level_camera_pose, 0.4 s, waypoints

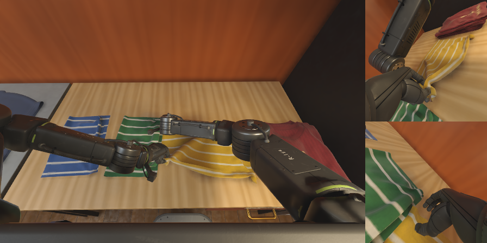R -82 657 430, -1 100 5, -15 -5 99, 37, tips 13 15 104, 17 64 106, 3 64 105, -11 64 102, -23 67 92. L -72 561 211, 9 99 -11, -57 -4 -82, 0, tips 15 -44 101, 18 -48 106, 4 -32 102, -11 -39 102, -23 -39 91. Base. Head 0 54. Camera 1479, 0 81 58, 100 0 0
R479664358499600505485495599037t500500500i500500500m500500500r500500500l500500500 L482640303509599489443496418000t500500500i500500500m500500500r500500500l500500500 B500500500 E500500

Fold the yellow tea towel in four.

R479667355499600505485495599038t500499500l500501500 Lt505472478i498525487m501505497r500499500l500499500 B500499500 E497496
